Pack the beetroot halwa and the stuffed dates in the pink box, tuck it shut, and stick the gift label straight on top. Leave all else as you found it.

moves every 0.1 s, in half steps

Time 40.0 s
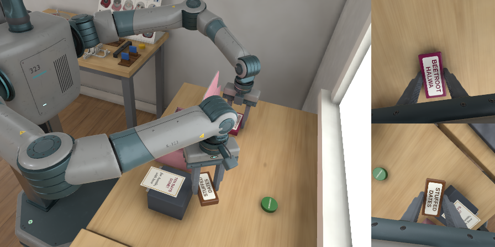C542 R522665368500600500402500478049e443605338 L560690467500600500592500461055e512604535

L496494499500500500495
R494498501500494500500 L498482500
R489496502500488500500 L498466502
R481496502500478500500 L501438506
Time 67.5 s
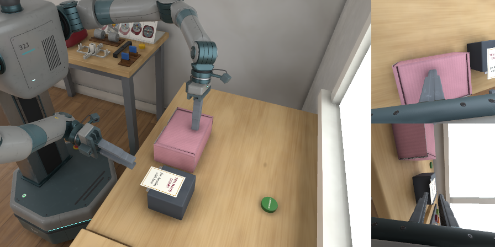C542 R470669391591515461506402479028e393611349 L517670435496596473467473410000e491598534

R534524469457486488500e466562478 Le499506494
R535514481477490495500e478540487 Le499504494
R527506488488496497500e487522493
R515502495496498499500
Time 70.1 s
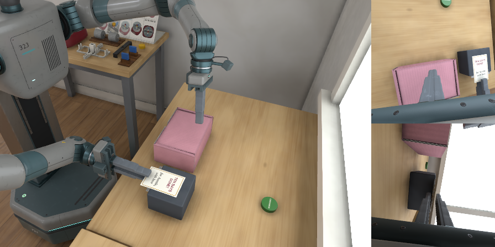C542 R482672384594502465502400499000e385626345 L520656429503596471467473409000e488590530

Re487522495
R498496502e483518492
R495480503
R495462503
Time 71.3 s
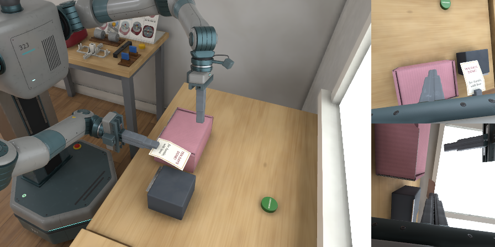C542 R487659402594502465502400499000e400625354 L520655429504595470468473409000e488590529

R545498647e619528611
R543498645500498500500e607526616
R540502634e589530608
R534504614e571524596
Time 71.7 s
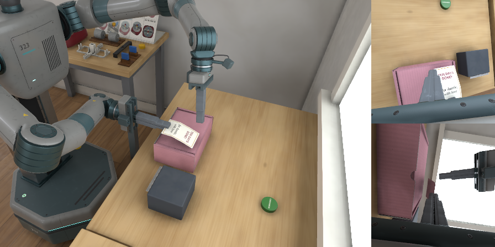C542 R496659428594502465502400499000e419629373 L520656429504595470468473409000e488590529

R523512581
R512518548
R503522521
R501518506
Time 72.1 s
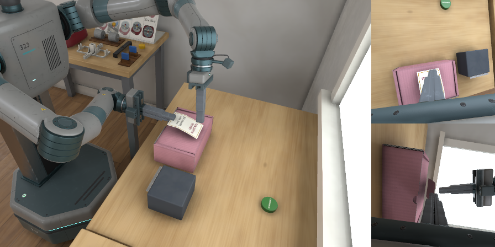C542 R499662439594502465502400500000e425633382 L520655429504595470468473409000e488590530

hold
hold
hold
hold
hold
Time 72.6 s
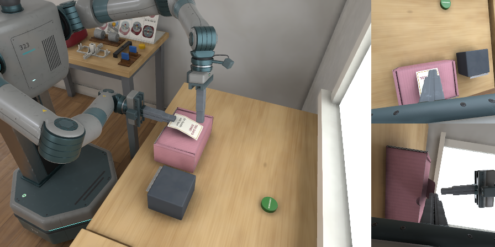C542 R499663439594502466502400500000e425634383 L520655429504595470468473409000e488590530

hold
R496498499
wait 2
R498504498 L496518501500502500500
R499510496 L494538501498502500500
R499514496 L492558500
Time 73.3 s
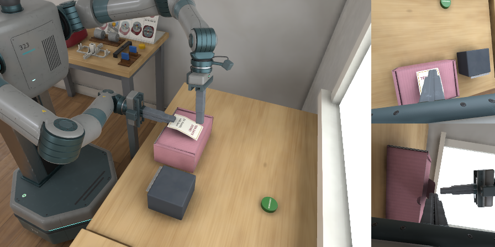C542 R499664439594502466502400499000e425635382 L520658429503595470467473410000e488591530

R498514498 L494564501
L494554501
R498504502 L496542501
L496524501
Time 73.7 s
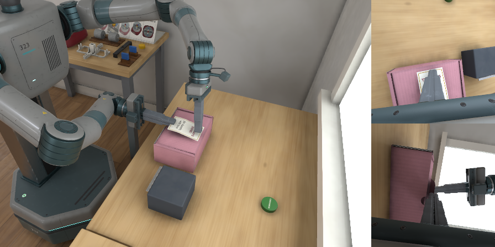C542 R499666438594502466502400499000e424636382 L520667429504595469467472410000e490596531

L496514501
R498496500 L498506502
R498494500502500500512 L498506500
R498492500
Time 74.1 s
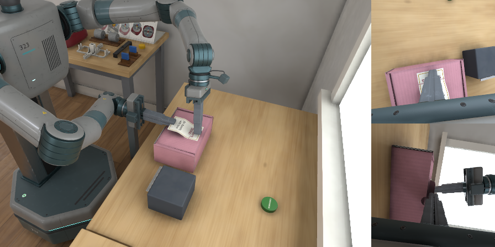C542 R499666438594502466502400499000e424636382 L519669429504595469467472410000e490597531

R498492500
R496494501
R491494502
R478496507
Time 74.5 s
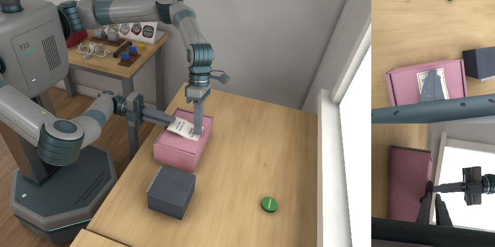C542 R499665438594503466503400499012e424636382 L519669429503595469467472410000e490598531

R464494513e504502509 L498502502
R451494518e507502514
R447488519e507502514 L498500502
R447480515e501510506
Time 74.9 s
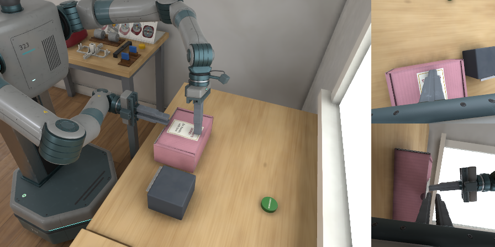C542 R492664441594503466503400499012e425636384 L519669429503595469467472410000e490597531

R453470510e487534493 L498498500
R459460499e474550480
R465452490500502498540e467556472 L498496500
R473448484498502498540e470540471
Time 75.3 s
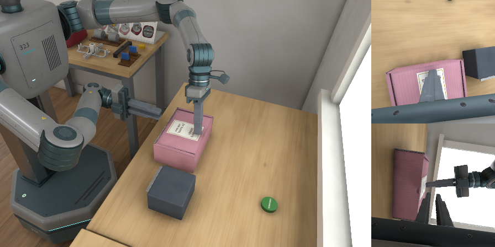C542 R485659441594503466503400498029e422642382 L519669429503595469467472410000e490597531

R481452483498500498526e476522478 L496494501
R489462487e484506480 L489490504
R492472492e490500488 L477486509
R495484497 L458488515
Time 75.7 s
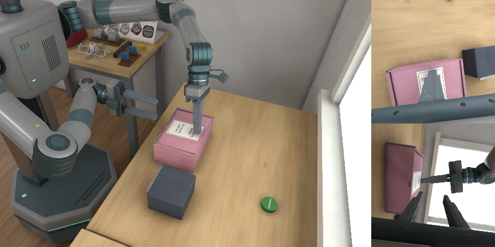C542 R483652439594503466502400499055e419644378 L518668430504595469467472410000e490596532

L444496520e500484527
R498496500 L451506518e500486520
L469510511e500494510
L485512505e502506500
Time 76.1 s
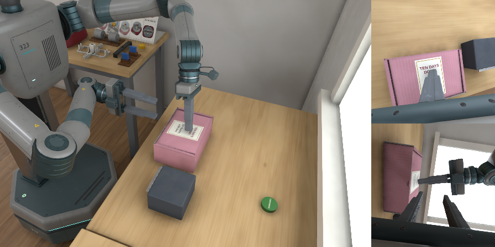C542 R483651439594502466502400499055e419644378 L511668432504595469467472410000e490593536

L493510503
L498508502
hold
hold
L498502502
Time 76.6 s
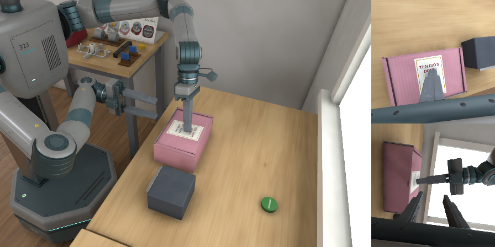C542 R483651439594502466502400499055e419644378 L510669432504595469467472410000e490594536

L498500502
hold
L498498502
hold
L498496502
L498494502
L489490504
L478486507
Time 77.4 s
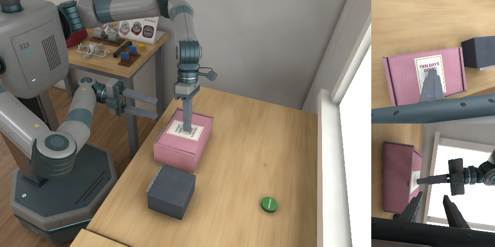C542 R483651439594502466502400499055e419644378 L510669433503595469467472410000e490594536

L458488515
L444496520
L451504518
L467510511
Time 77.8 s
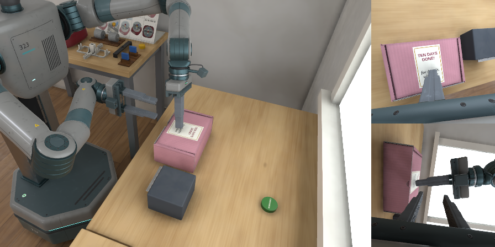C542 R483651439594502466502400499055e419644378 L502668435504595469467472410000e490592540

L485512505
L495512503
L498508502
hold
hold
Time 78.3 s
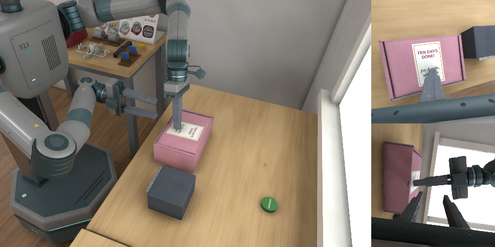C542 R483651439594502466502400499055e419644378 L501670436504595469467472410000e490593541

hold
L498502502
L498500502
L498498502
hold
L500496502
L498494502
L496480501
L495462505e494478499
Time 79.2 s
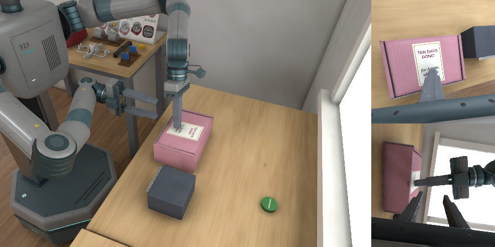C542 R483651439594502466502400499055e419644378 L501668436503595469467472410000e490592541

L500436518
L506416536500500500540
L517404559500500500540
L525404579500500500540
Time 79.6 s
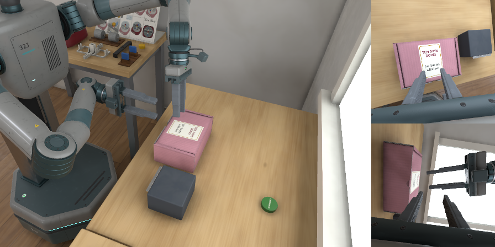C542 R483651439594502466502400499055e419644378 L503655442504595469467472410053e489586546

L531414591500500500540e487468577
L530428593500500500535
L525446579
L519462560
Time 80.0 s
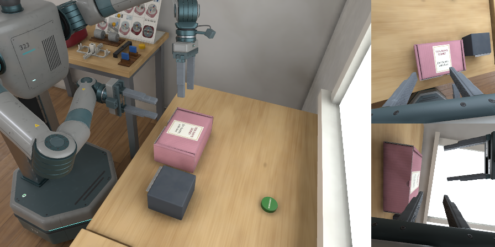C542 R483651439594502466502400499055e419644378 L508645455504595469467472410090e486582559

L511478535
hold
hold
hold
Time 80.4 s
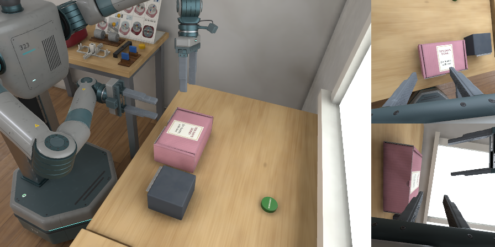C542 R483651439594502466502400499055e419644378 L510642460504595469467472410090e486581563

hold
hold
hold
hold
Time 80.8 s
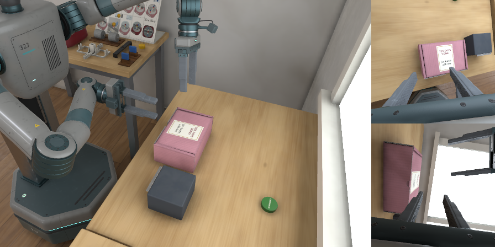C542 R483651439594502466502400499055e419644378 L510642460504595469467472410090e486581563

hold
hold
hold
hold
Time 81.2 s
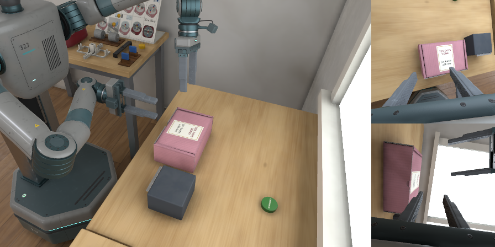C542 R483651439594502466502400499055e419644378 L510642460504595469467472410090e486581563

done
